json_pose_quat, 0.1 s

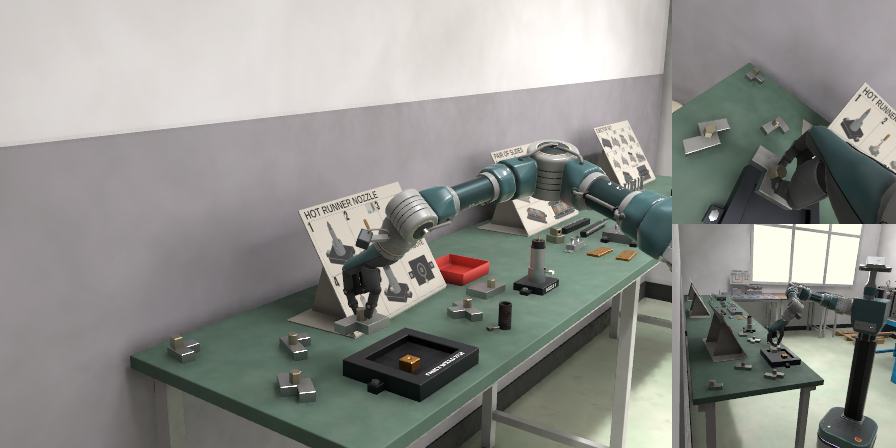R 611 -320 131, 0 0 -100, 77 -63 0, 6, tips 15 31 124, 16 59 125, 6 45 63, -10 43 56, -22 42 51. Base. Camera 527 981 610, 10 -97 -23, -100 -10 -1
{"arm": {"position": [0.611, -0.320, 0.131], "rotation": [0.000, 0.904, 0.428, -0.001], "gripper": 0.006, "thumb": [0.015, 0.031, 0.124], "index": [0.016, 0.059, 0.125], "middle": [0.006, 0.045, 0.063], "ring": [-0.010, 0.043, 0.056], "little": [-0.022, 0.042, 0.051]}, "base": [0.000, 0.000, 0.000]}

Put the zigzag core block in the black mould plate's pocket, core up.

{"arm": {"position": [0.590, -0.326, 0.133], "rotation": [0.000, 0.902, 0.431, -0.001], "gripper": 0.000, "thumb": [0.019, 0.062, 0.111], "index": [0.022, 0.030, 0.110], "little": [-0.021, 0.042, 0.051]}}
